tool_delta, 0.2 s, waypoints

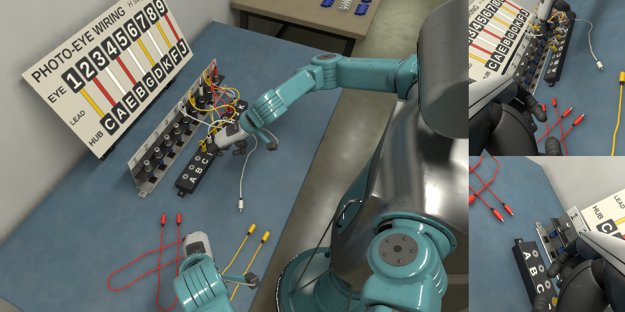R -22 777 583, -2 99 11, -100 -2 -9, 13, tips 17 27 106, 17 67 107, 6 44 74. L -71 716 242, 0 100 0, 32 0 -95, 14, tips 17 -27 106, 17 -67 107, 6 -43 74. Base. Camera 909, 0 80 60, 100 0 0

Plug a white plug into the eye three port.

R516488501500529504501t500500500i500499500m500500500 L500500500500500500501t500500500i500500500m500500500 B500500500
